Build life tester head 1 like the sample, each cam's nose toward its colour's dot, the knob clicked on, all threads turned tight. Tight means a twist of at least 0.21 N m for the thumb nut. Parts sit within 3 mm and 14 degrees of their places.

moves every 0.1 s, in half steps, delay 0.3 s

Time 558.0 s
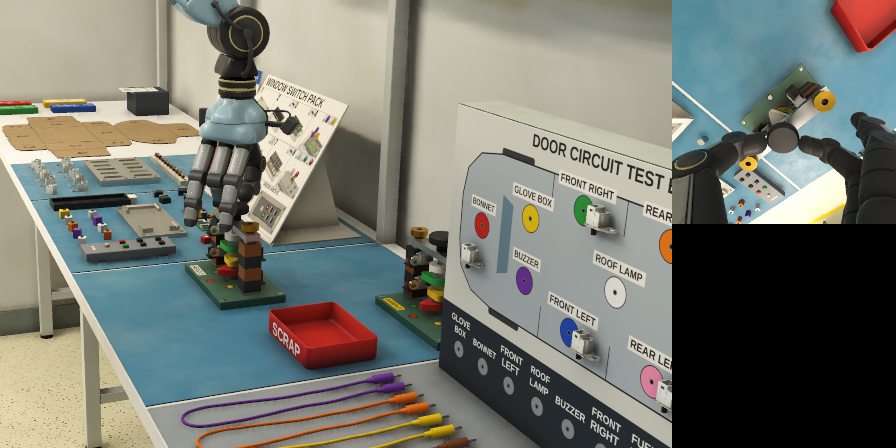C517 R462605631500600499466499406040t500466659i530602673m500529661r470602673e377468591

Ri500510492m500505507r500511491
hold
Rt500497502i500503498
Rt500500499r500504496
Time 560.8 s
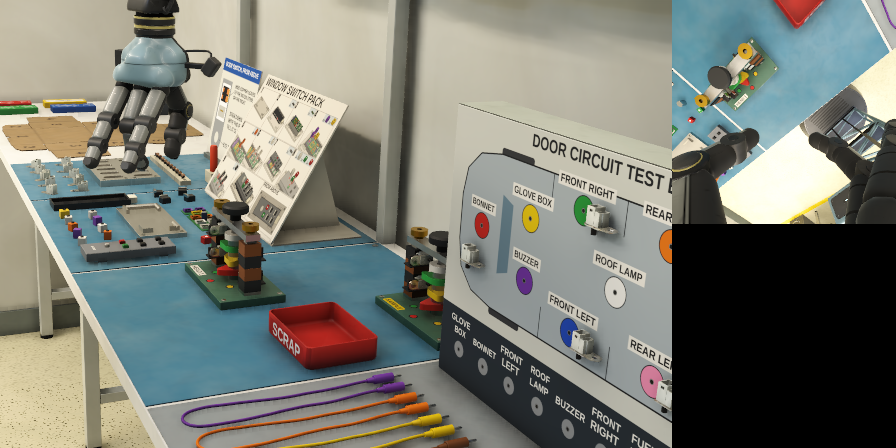C517 R434580606501600500466501406064t500455670i530625657m500543672r470625657e358450542

hold
hold
hold
hold
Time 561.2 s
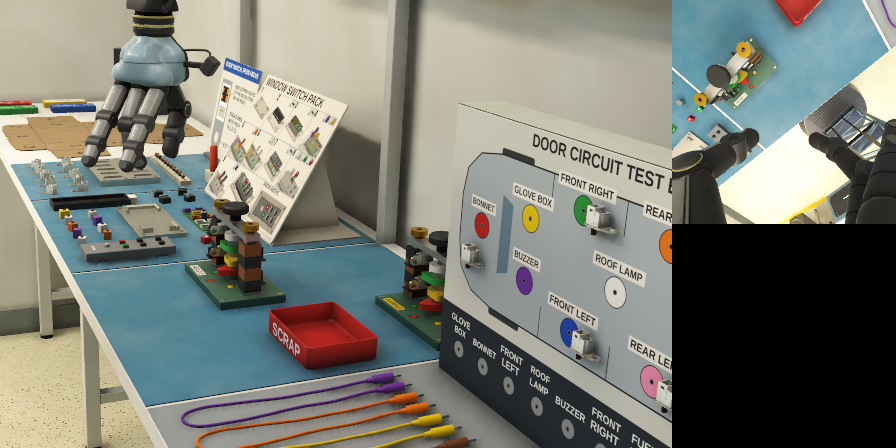C517 R434580606500600501466501406064t500455670i530625657m500543672r470625657e358450542

hold
hold
hold
hold
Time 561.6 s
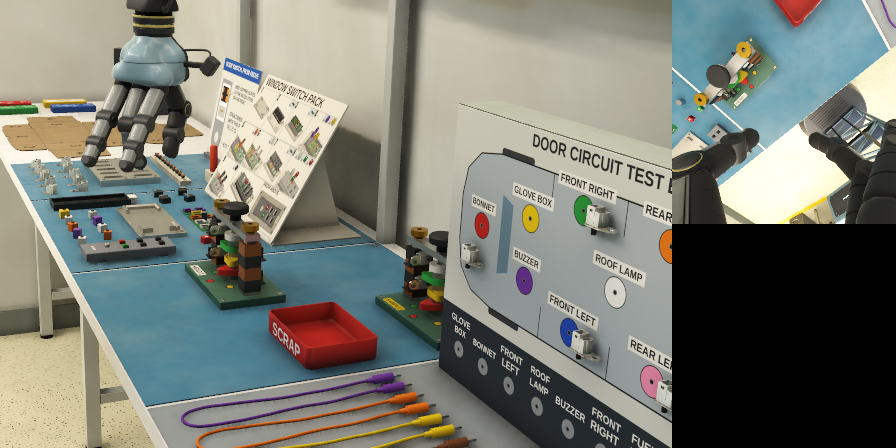C517 R434580606500600501466501406064t500455670i530625657m500543672r470625657e358450542

hold
hold
hold
hold
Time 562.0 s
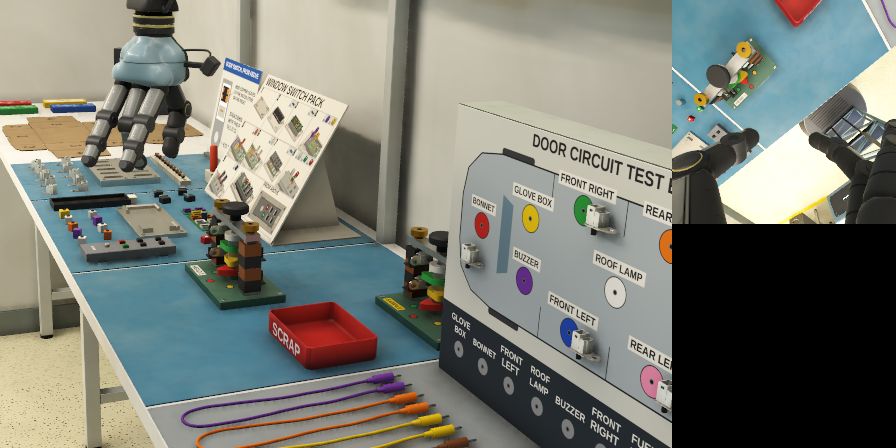C517 R434580606500600501466501406064t500455670i530625657m500543672r470625657e358450542

done
